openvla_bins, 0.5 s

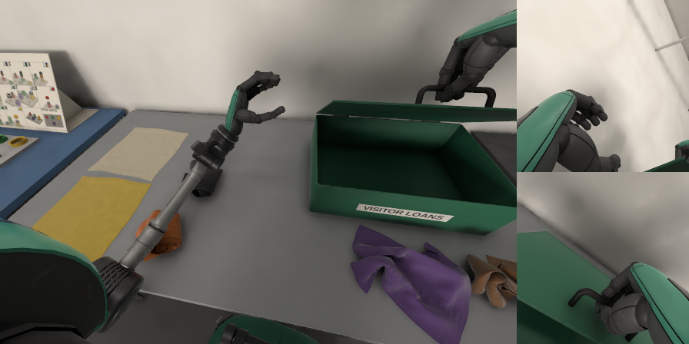R 333 -137 351, 4 67 74, 19 -74 65, 0, tips 14 47 121, 17 54 124, 4 51 123, -12 55 121, -26 62 109. L 40 -172 438, 97 -18 -18, 20 98 9, 52, tips 15 -13 124, 21 -80 125, 4 -80 125, -12 -80 121, -28 -83 109. Base. Head 19 40. Camera 480, -5 -67 -74

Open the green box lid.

132 87 128 109 125 131 0 128 128 128 128 128 128 128 128 128 128 128 128 127 128 128 128 128 128 128 128 128 138 128 128 128 128 128 128 128 128 128 128 128 128 128 128 128 128 128 128 128 128
